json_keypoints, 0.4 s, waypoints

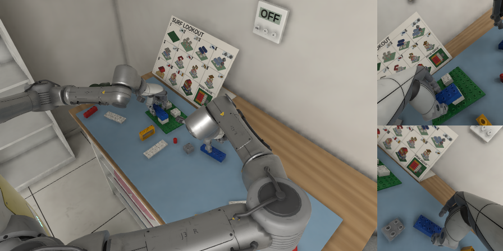R 680 -137 870, 0 -1 -100, 100 3 0, 27, tips 14 20 134, 16 81 135, 7 47 80, -11 44 71. L 679 155 858, 0 0 -100, -99 16 0, 14, tips 15 -29 134, 16 -70 135, 7 -47 70, -11 -45 62. Base. Camera 182 -453 1585, 51 46 -73, 66 -75 0
{"right": {"points": [679.8, -136.0, 989.8, 656.2, -137.4, 869.8, 703.5, -136.1, 869.8], "thumb": [13.6, 20.5, 134.1], "index": [16.2, 81.4, 135.0], "middle": [6.8, 46.8, 79.8], "ring": [-11.0, 43.7, 70.9]}, "left": {"points": [678.4, 154.4, 978.4, 661.9, 157.6, 858.4, 695.1, 152.1, 858.4], "thumb": [15.0, -28.9, 133.8], "index": [16.0, -70.1, 134.8], "middle": [7.3, -47.3, 70.1], "ring": [-10.7, -45.1, 61.7]}, "base": [0.0, 0.0, 0.000]}

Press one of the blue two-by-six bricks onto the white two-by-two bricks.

{"right": {"points": [679.5, -136.1, 989.9, 655.8, -137.4, 869.9, 703.3, -136.1, 870.0], "thumb": [13.5, 20.6, 134.1], "index": [16.2, 81.7, 135.0], "middle": [6.8, 46.8, 80.0], "ring": [-11.0, 43.2, 70.5]}, "left": {"points": [678.3, 153.5, 966.4, 667.7, 156.4, 846.5, 687.5, 153.1, 846.3], "thumb": [21.2, -59.7, 122.7], "index": [20.7, -41.9, 124.6], "middle": [7.3, -48.3, 68.1], "ring": [-10.7, -46.1, 60.7]}, "base": [0.0, -0.1, 0.000]}
